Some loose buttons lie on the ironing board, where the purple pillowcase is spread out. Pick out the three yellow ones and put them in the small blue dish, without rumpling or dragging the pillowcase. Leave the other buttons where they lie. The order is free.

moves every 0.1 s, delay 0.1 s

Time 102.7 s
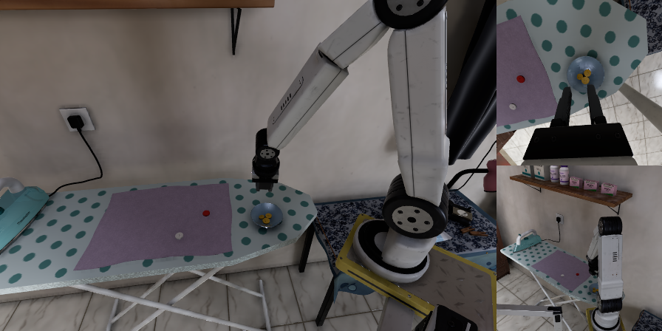C537 R511621382501596529600500495025

hold
hold
hold
hold
hold
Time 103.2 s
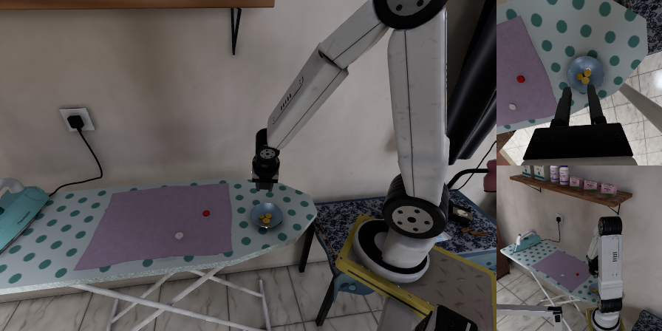C537 R511621382501596529600500495025

hold
hold
hold
hold
hold
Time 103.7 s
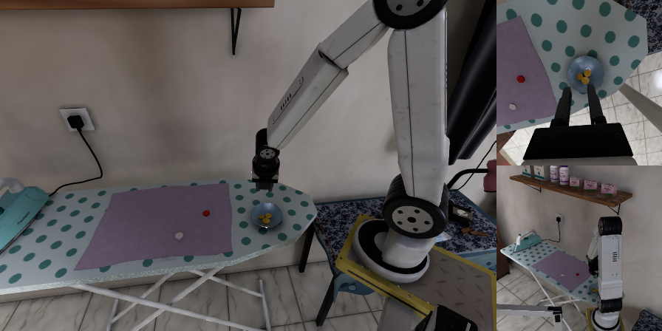C537 R511621382501596529600500495025

done
